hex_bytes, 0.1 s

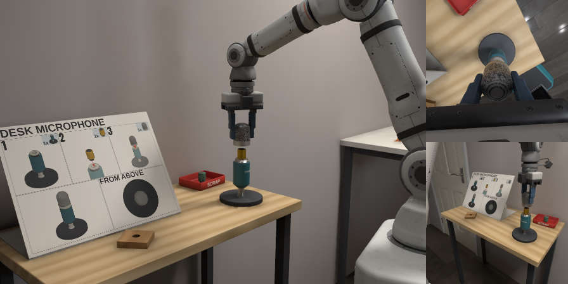R 84 237 1309, 0 100 0, 96 0 29, 46. Camera 1236, 0 19 98, 100 0 0

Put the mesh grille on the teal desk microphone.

80180083C800800800ABA
